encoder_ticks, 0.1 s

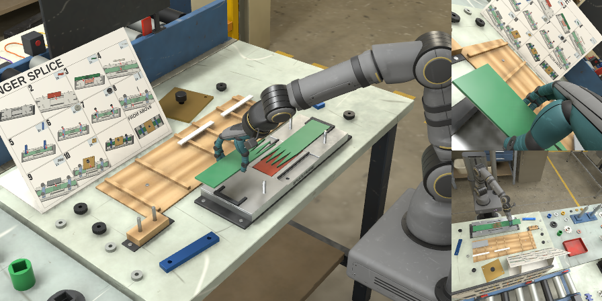R joints -29 7 4 110 -34 34 56, 471 212 81, 1 3 -100, 100 0 1, 52, tips 13 8 105, 20 73 106, 6 72 105. Torso joints 427. Base. Camera -285 1113 953, 53 -62 -58, -77 -64 -2
1723,2129,2093,3298,1664,2432,2689,52,13,8,105,20,73,106,6,72,105,427,0,0,2048

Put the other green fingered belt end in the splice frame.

1731,2059,2089,3406,1650,2398,2711,38,14,16,104,20,69,106,6,68,105,427,0,0,2048
